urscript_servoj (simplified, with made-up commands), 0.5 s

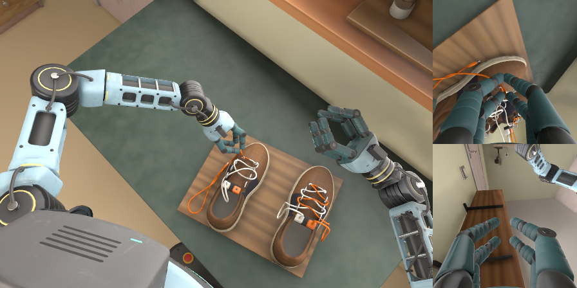R joints 51 63 -65 97 15 56 -27, 501 -137 402, 17 91 37, -98 18 0, 15, tips 18 -16 131, 19 16 131, -19 16 131, -19 -16 131. L joints 83 39 -110 94 -74 40 12, 480 54 105, 3 -53 -85, 86 -42 30, 0, tips 18 4 133, 19 -7 133, -19 -7 133, -19 10 133. Torso joints 777. Base. Camera 149 -127 1025, 31 23 -92, 48 -88 -6
right: servoj([0.8873, 1.1031, -1.1271, 1.6897, 0.2620, 0.9836, -0.4634])
right: rq_move(220)
right: set_thumb([0.018, -0.016, 0.131])
right: set_index([0.019, 0.016, 0.131])
right: set_middle([-0.019, 0.016, 0.131])
right: set_ring([-0.019, -0.016, 0.131])
left: servoj([1.4447, 0.6848, -1.9135, 1.6366, -1.2925, 0.6987, 0.2056])
left: rq_move(255)
left: set_thumb([0.018, 0.004, 0.133])
left: set_index([0.019, -0.007, 0.133])
left: set_middle([-0.019, -0.007, 0.133])
left: set_ring([-0.019, 0.010, 0.133])
set_torso([0.777])
set_base([0.000, 0.000, 0.0000])

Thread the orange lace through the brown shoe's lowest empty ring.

right: rq_move(219)
left: servoj([1.0581, 0.7342, -1.5297, 1.4691, -0.9292, 0.7356, -0.8646])
left: set_thumb([0.018, -0.002, 0.130])
left: set_index([0.019, 0.002, 0.129])
left: set_middle([-0.019, 0.002, 0.129])
left: set_ring([-0.019, 0.001, 0.130])
set_base([0.000, 0.000, 0.0001])
